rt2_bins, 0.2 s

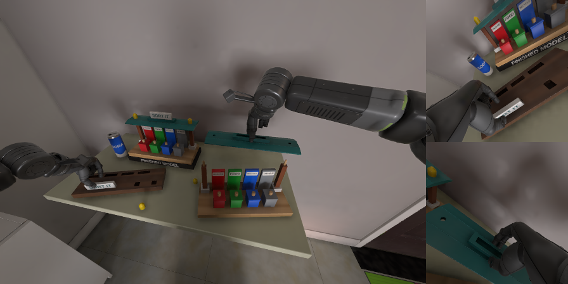R 567 -125 212, 0 0 -100, 99 -15 0, 22, tips 15 27 124, 23 64 125, 6 64 125, -10 43 56, -22 42 51. L 466 457 69, 0 0 -100, -99 -14 0, 18, tips 15 -24 124, 15 -70 125, 7 -43 74, -10 -40 66, -21 -40 59. Base. Camera 121 4 499, 81 2 -58, 3 -100 0

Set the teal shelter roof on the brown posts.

0 104 136 137 128 128 140 236 128 128 128 128 128 128 128 128 127 128 128 128 128 128 128 128 128 128 128 128 128 207 128 128 128 128 128 128 128 128 128 128 128 128 128 128 128 128 128 128
